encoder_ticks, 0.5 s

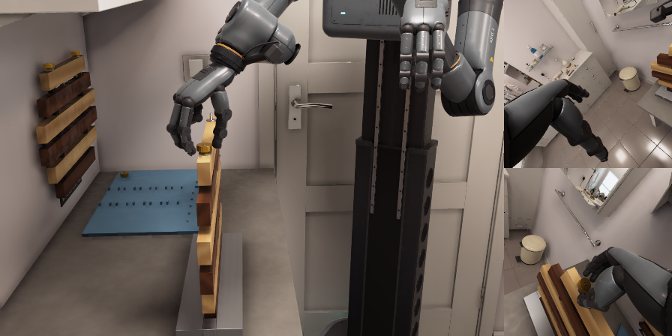R joints 51 18 -45 74 12 -88 74, 698 -80 353, 0 0 -100, 89 -46 0, 35, tips 16 21 124, 26 74 125, 6 72 124, -13 41 63. L joints 20 8 -12 128 -10 -115 30, 509 215 464, 0 0 -100, -94 -33 0, 96, tips 17 13 122, 29 -106 123, 6 -107 125, -18 -107 121. Torso joints 897. Camera 1424 489 627, -79 -51 -33, -54 84 -2
2628,2249,1540,2889,2186,1042,2892,35,16,21,124,26,74,125,6,72,124,-13,41,63,2281,2137,1913,3504,1931,739,2394,96,17,13,122,29,-106,123,6,-107,125,-18,-107,121,897

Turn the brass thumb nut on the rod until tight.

2639,2255,1526,2883,2200,1050,2902,34,16,21,124,26,73,125,6,72,124,-13,40,66,2280,2138,1913,3505,1931,739,2393,96,17,13,122,29,-106,123,6,-107,125,-18,-107,121,897
